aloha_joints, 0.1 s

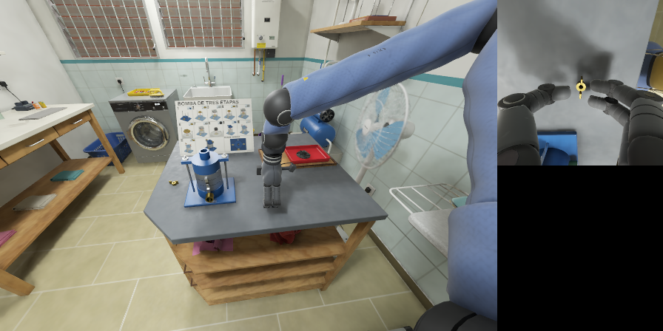R joints 130 38 -126 133 -63 16 8, 567 -186 26, 0 0 -100, -99 16 0, 28, tips 0 -26 158, 15 25 160, -15 24 160. Torso joints 495. Base. Head -12 36. Camera 141 -23 507, 80 -16 -58, -20 -98 0
[2.267, 0.670, -2.199, 2.319, -1.099, 0.279, 0.133, 0.18, 0.000, -0.026, 0.158, 0.015, 0.025, 0.160, -0.015, 0.024, 0.160, 0.495, 0.000, 0.000, 0.000, -0.201, 0.620]

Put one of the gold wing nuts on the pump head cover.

[2.212, 0.683, -2.167, 2.320, -1.127, 0.241, 0.132, 0.18, 0.000, -0.026, 0.159, 0.015, 0.025, 0.160, -0.015, 0.025, 0.160, 0.495, 0.000, 0.000, 0.000, -0.199, 0.620]
